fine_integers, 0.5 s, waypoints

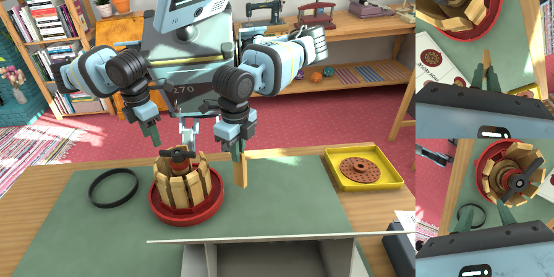R 536 -72 216, -4 3 -100, 76 65 -1, 53. L 584 167 175, 0 1 -100, -77 63 0, 10. Base. Camera 1116 170 644, -79 -11 -60, -6 99 -12
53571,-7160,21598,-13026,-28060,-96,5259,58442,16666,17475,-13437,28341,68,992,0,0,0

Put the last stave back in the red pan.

57460,-17444,16081,-10764,-27525,-649,5992,50886,7732,18924,-14449,27853,58,0,-15,-15,0
